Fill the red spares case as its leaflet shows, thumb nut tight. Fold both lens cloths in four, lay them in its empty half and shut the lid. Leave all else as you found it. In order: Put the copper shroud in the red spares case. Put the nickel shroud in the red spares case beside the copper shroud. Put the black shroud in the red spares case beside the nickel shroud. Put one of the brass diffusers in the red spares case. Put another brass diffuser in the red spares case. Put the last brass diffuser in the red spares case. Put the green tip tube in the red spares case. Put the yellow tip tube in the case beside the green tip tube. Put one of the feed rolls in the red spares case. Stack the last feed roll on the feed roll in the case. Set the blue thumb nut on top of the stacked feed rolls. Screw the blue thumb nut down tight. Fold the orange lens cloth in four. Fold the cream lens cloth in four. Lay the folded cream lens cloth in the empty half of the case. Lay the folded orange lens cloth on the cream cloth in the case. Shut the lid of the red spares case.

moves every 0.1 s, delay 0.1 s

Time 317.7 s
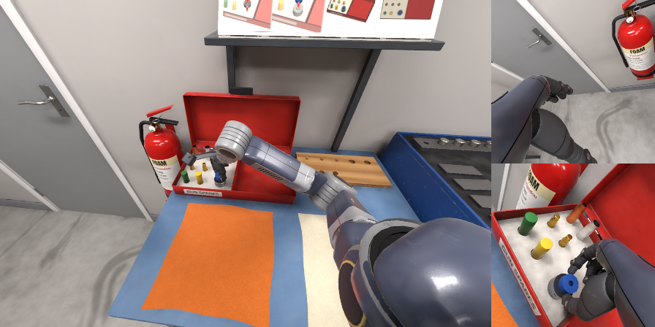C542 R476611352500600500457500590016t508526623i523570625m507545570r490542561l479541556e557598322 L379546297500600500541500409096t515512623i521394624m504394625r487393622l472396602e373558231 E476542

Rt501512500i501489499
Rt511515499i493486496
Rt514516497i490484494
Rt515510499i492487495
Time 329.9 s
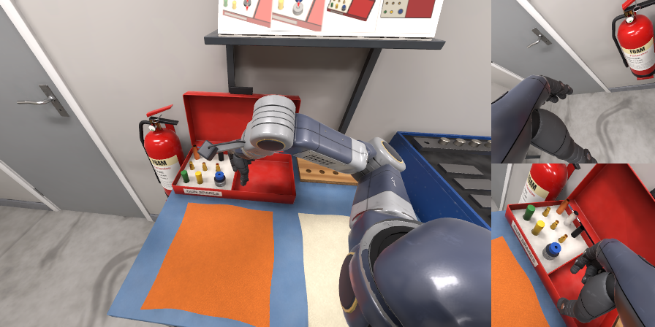C542 R494589331500600500459500591026t515518625i515575625m506544574r490540566l479539560e573572324 L379546297500600500541500409096t515512623i521394624m504394625r487393622l472396602e373557231 E476542

B485514473
B478521459
B471527447
B467532438
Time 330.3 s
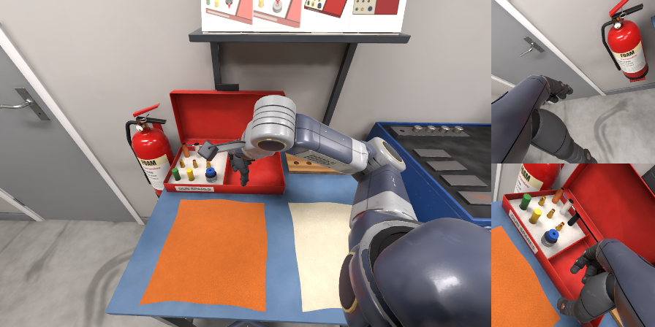C542 R494589331500600500459500591026t515518625i515575625m506544574r490540566l479539560e573572323 L379545297500600500541500409096t515512623i521394624m504394625r487393622l472396602e373557230 E476542

B464537432
B462539428
B461538427
B463537429
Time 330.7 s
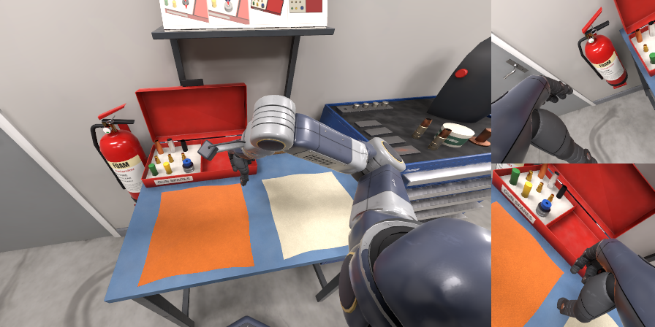C542 R494589331500600500459500591026t515518625i515575625m506544574r490540566l479539560e573572324 L379546297500600500541500409096t515512623i521394624m504394625r487393622l472396602e373557232 E476542

B466534434
B470530442
B475524453
B481518465
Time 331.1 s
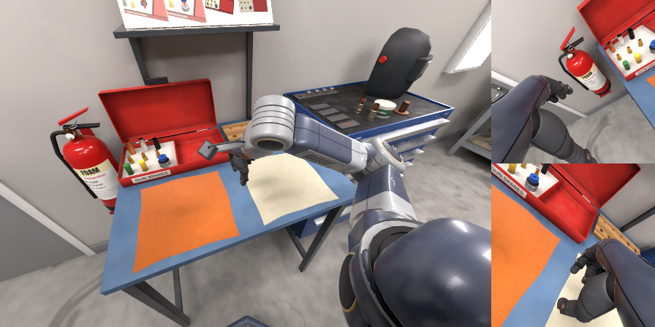C542 R494589332500600500459500591026t515518625i515575625m506544574r490540566l479539560e573573325 L378546298500600500541500409096t515512623i521394624m504394625r487393622l472396602e373557232 E476542

B488510479
hold
hold
hold
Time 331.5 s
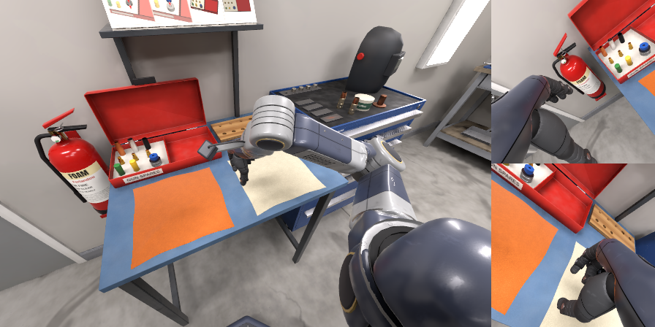C542 R494589332500600500459500591026t515518625i515575625m506544574r490540566l479539560e573573325 L378546298500600500541500409096t515512623i521394624m504394625r487393622l472396602e373557232 E476542

hold
hold
hold
hold
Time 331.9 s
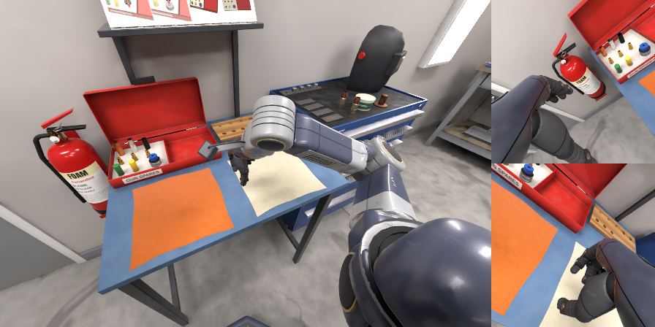C542 R494589331500600500459500591026t515518625i515575625m506544574r490540566l479539560e573572324 L379546297500600500541500409096t515512623i521394624m504394625r487393622l472396602e373557231 E476542

hold
hold
E512505
E537515
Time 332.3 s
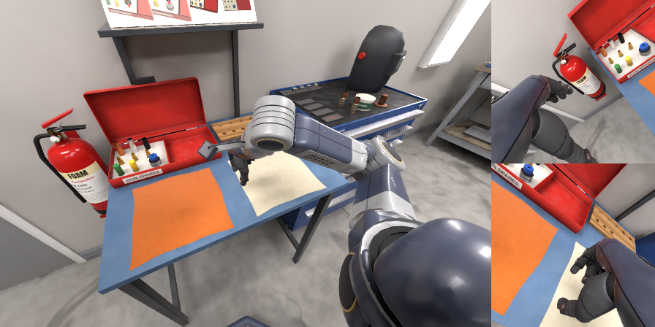C542 R494589331500600500459500591026t515518625i515575625m506544574r490540566l479539560e573572324 L379546297500600500540500409096t515512623i521394624m504394625r487393622l472396602e373557232 E476542

E567527
E584535
E580534
E555523
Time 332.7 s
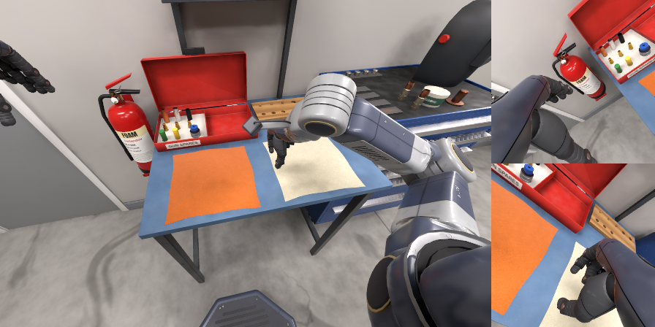C549 R523587330500600500485500599026t515518625i515575625m506544574r490540566l479539560e597570301 L403543328500600500514500401096t515512623i521394624m504394625r487393622l472396602e380554266 E492549

hold
hold
hold
hold
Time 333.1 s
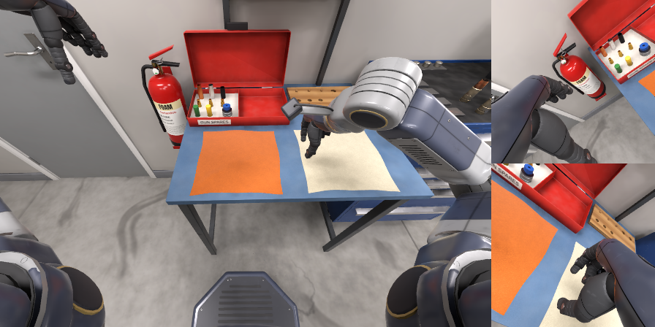C552 R537585326500600500499500600026t515518625i515575625m506544574r490540566l479539560e607568287 L418541341500600500500500400096t515512623i521394624m504394625r487393622l472396602e387553283 E500552

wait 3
Lr500501500
Li501500500m501500500r500518501l500505503
Li502500500r500547490l503533506
Li502500500m502500500r502562461l507560489
Lr503544450l507557460
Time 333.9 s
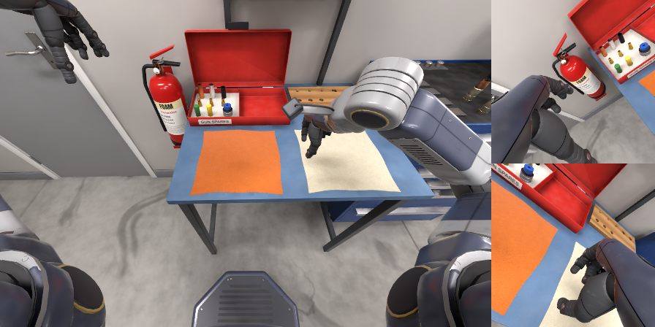C552 R537585326500600500499500600026t515518625i515575625m506544574r490540566l479539560e607568287 L418541341500600500500500400096t515512623i522395624m505394625r487429618l474418609e387553283 E500552

Lr502518458l502529455
Ll501505470
Lr500500494l501499489
Lr500500497l501500496
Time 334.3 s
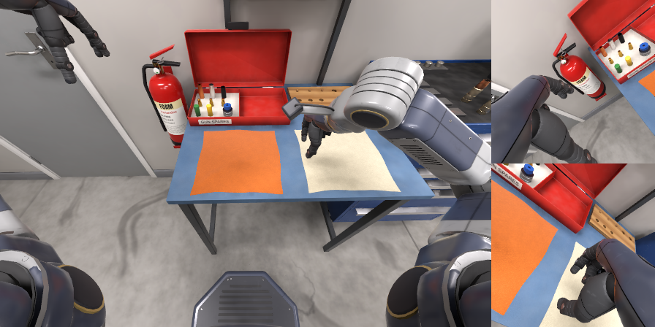C552 R537585326500600500499500600026t515518625i515575625m506544574r490540566l479539560e607568287 L418541341500600500500500400096t515512623i523394624m506394625r490460568l478461562e387553283 E500552

Rt500497500i500504501m500500503
Rt500489501i502513502m499503519 Lr500500499
Rt500478500i505522500m498524541
Rt500477499i505521498m498547545
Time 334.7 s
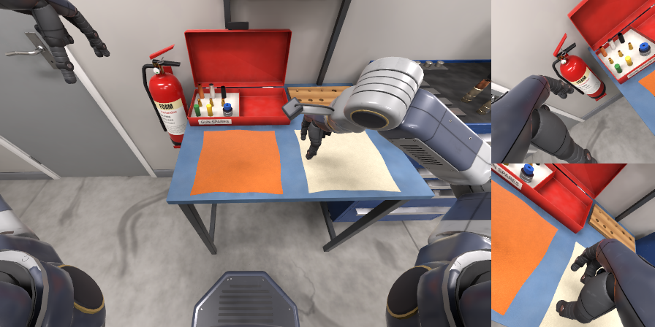C552 R537585326500600500499500600037t515512625i516584627m506544587r490540566l479539560e607568287 L418541341500600500500500400096t515512623i523394624m506394625r490460566l479461560e387553283 E500552

Rt500480497i506516497m501558529
Rt500489498i505510498m502533510
Ri503505499m502520500
Ri501502500
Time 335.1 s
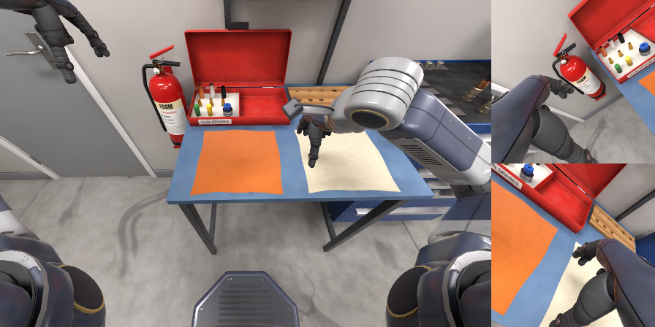C552 R537585326500600500499500600096t515488623i524606624m506600626r490540566l479539560e607568287 L418541341500600500500500400096t515512623i523394624m506394625r490460566l479461560e387553283 E500552

hold
Rt500503501i500494501m500496500 L501501498t500497501i501506501m500503500
R500502499t500511501i500488501m500488500e502499498 L503511497t500489501i501515501m500512500e495505493
R500505499t500511501i500486501m500488500e504497496 L506523497t500488501i500514501m500512500e488507483
